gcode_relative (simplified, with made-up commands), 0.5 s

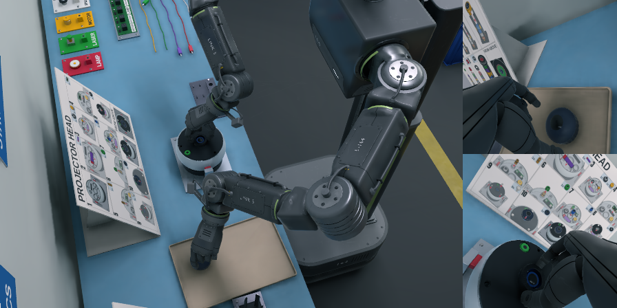R 464 7 107, 2 2 -100, 99 -13 2, 22, tips 12 15 104, 13 60 106, 5 38 52, -8 35 47, -18 35 43. L 534 301 53, 0 0 -100, -64 -77 0, 41, tips 12 -3 105, 13 -76 105, 5 -37 62, -8 -33 56, -18 -33 50. Base. Camera 598 774 1202, -15 -53 -83, -96 28 0

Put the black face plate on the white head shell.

T1 G91 G1 X0.0 Y-1.1 Z-0.3 A0.0 B0.0 C0.0 S6.5
T2 G91 G1 X0.0 Y0.0 Z0.0 A0.0 B0.0 C0.0 S41.4
